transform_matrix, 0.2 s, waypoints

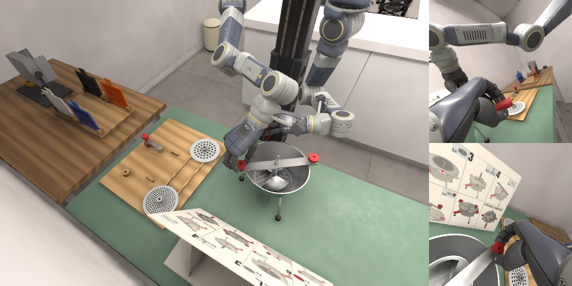R 587 168 173, 0 0 -100, 93 -36 0, 21, tips 14 28 124, 24 65 125, 6 65 125, -10 42 57, -22 41 52. L 388 137 143, 23 -71 -66, -52 49 -70, 17, tips 16 -31 124, 21 -63 125, 4 -63 125, -13 -62 122, -28 -61 109. Base. Camera 916 357 710, -49 -43 -76, -60 80 -5
right matrix: 0.363 0.932 0.003 0.587 0.932 -0.363 -0.002 0.168 -0.001 0.003 -1.000 0.173; gripper: 0.021; thumb: 0.014 0.028 0.124; index: 0.024 0.065 0.125; middle: 0.006 0.065 0.125; ring: -0.010 0.042 0.057; little: -0.022 0.041 0.052
left matrix: -0.827 -0.515 0.226 0.388 -0.500 0.490 -0.714 0.137 0.257 -0.703 -0.663 0.143; gripper: 0.017; thumb: 0.016 -0.031 0.124; index: 0.021 -0.063 0.125; middle: 0.004 -0.063 0.125; ring: -0.013 -0.062 0.122; little: -0.028 -0.061 0.109
base: 0.000 0.000 0.000

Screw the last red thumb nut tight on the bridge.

right matrix: 0.348 0.937 0.002 0.587 0.937 -0.348 -0.002 0.167 -0.002 0.003 -1.000 0.173; gripper: 0.007; thumb: 0.017 0.039 0.121; index: 0.023 0.059 0.124; middle: 0.006 0.061 0.124; ring: -0.010 0.043 0.056; little: -0.021 0.041 0.051
left matrix: -0.825 -0.518 0.226 0.388 -0.502 0.489 -0.713 0.136 0.259 -0.702 -0.663 0.143; gripper: 0.002; thumb: 0.016 -0.042 0.121; index: 0.021 -0.058 0.124; middle: 0.004 -0.059 0.123; ring: -0.012 -0.059 0.121; little: -0.027 -0.059 0.108
